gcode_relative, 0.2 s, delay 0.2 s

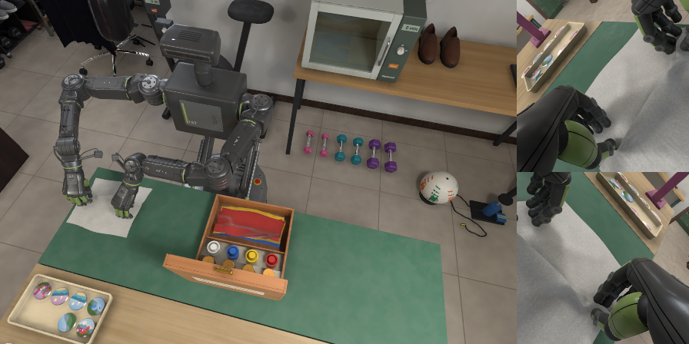R 464 -370 774, 2 0 -100, 95 30 2, 7, tips 15 36 123, 21 57 124, 4 59 125, -13 54 122, -28 56 110. L 467 -201 775, 2 -1 -100, -93 36 -2, 16, tips 15 -33 124, 21 -63 125, 4 -63 125, -12 -63 122, -28 -66 110. Base. Camera 861 398 1864, -53 -12 -84, -24 97 1

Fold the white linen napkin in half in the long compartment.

T1 G91 G1 X0.0 Y0.0 Z0.0 A0.0 B0.0 C0.0 S0.0
T1 M100 (thumb) 2.6 18.9 -9.1
T1 M100 (index) -1.0 -10.9 -4.4
T1 M100 (middle) 0.0 -5.8 -2.6
T1 M100 (ring) 0.0 -1.4 0.0
T1 M100 (little) -0.1 -1.3 0.0
T2 G91 G1 X-0.3 Y0.2 Z12.6 A0.0 B0.0 C0.0 S66.2
T2 M100 (thumb) 0.1 9.7 -1.7
T2 M100 (index) 0.0 -4.8 -0.1
T2 M100 (middle) 0.0 -6.2 0.1
T2 M100 (ring) 0.0 -5.0 0.0
T2 M100 (little) -0.5 -5.2 -0.3
